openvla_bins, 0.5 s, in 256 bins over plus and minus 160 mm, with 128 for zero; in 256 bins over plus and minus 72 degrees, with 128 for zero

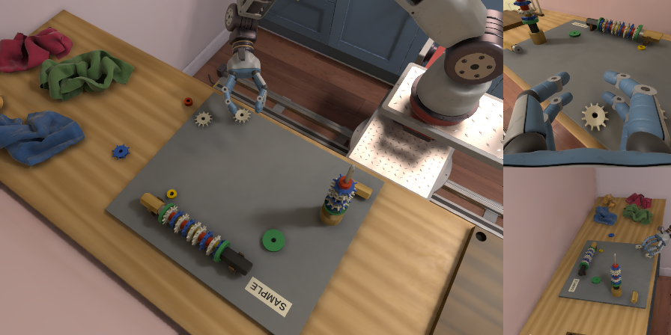R -17 -168 968, 4 100 -6, -100 5 1, 50, tips 18 -33 147, 18 33 147, -18 33 147, -18 -33 147. Base. Camera 853, -4 -47 -88

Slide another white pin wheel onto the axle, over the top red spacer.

119 121 141 128 129 130 101 128 128 128 128 128 128 128 128 128 128 128 128 128 128 128
